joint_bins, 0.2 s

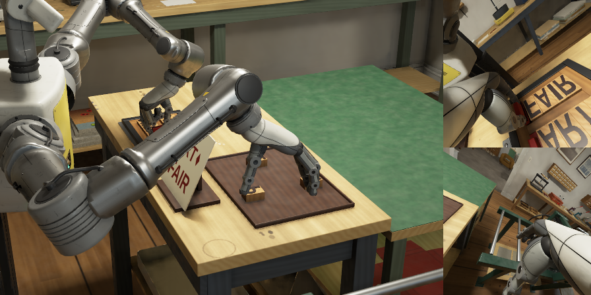R joints 61 92 -30 103 -93 82 -150, 560 -388 267, 0 0 -100, 100 0 0, 104, tips 9 -10 133, 25 112 135, 7 113 135, -11 113 131. L joints 88 98 -92 139 127 -84 -112, 336 367 53, 8 3 -100, 96 28 8, 14, tips 15 -29 134, 16 -70 135, 7 -48 68, -11 -47 60. Torso joints 636. Base. Camera 355 -1580 928, 8 90 -44, 100 -9 0

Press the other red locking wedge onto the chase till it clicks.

128 128 128 128 128 128 128 255 128 128 128 128 128 128 128 128 128 128 128 128 127 128 127 129 126 129 128 1 128 128 128 128 128 128 128 128 128 128 128 128 128 128 128 128
